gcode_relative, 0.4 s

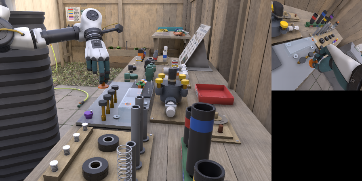R 305 -456 111, 0 -2 -100, -7 -100 2, 4, tips 15 36 124, 24 55 125, 6 56 126, -10 41 61, -21 41 55. Base. Camera 127 -1180 326, 36 87 -33, 92 -39 0

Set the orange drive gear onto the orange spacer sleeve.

G91 G1 X95.1 Y22.9 Z9.4 A-0.1 B-0.2 C12.8 S0.0
